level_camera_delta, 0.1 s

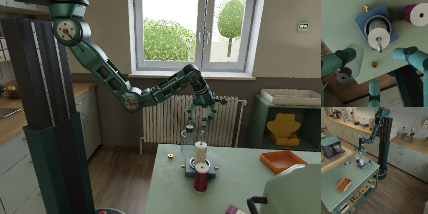R 190 384 813, 1 100 0, -90 1 -44, 62, tips 0 -40 152, 34 20 152, -34 19 152. Base. Camera 640, 0 35 94, 100 0 0

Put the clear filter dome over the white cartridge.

R488502546500493501501t500500500i500500500m500499500 B500500500
